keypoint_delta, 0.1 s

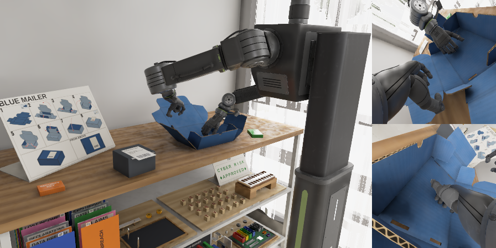R 150 482 1458, 7 99 12, -87 12 -48, 0, tips 54 80 67, 19 68 88, 4 69 93, -11 66 89, -26 58 77. L -45 366 1413, -19 96 20, -72 0 -70, 25, tips 13 -13 91, 13 -65 91, 5 -37 62, -8 -34 55, -18 -33 50. Base. Camera 487, 1 27 96, 100 -2 0

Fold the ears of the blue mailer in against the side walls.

R499508501506500500506501500t500500500i501500500m500509505r500500500l500500500 L494523492506500504498500495t501497500i500503499m500500500r500500500l500499500 B500500500
